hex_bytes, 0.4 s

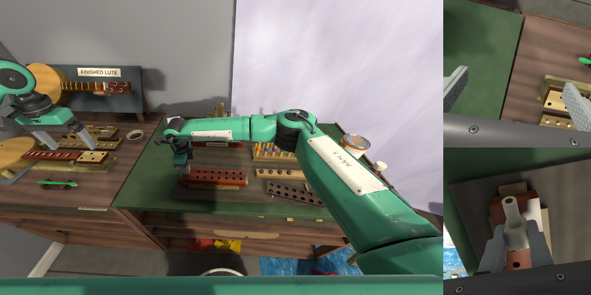R -155 528 409, 0 100 0, 5 0 100, 24. L -466 323 341, 0 100 0, -100 0 -1, 110. Base. Camera 1524, 0 70 72, 100 0 0

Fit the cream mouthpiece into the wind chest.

803804858800800800FD7800800800800800800000800800800
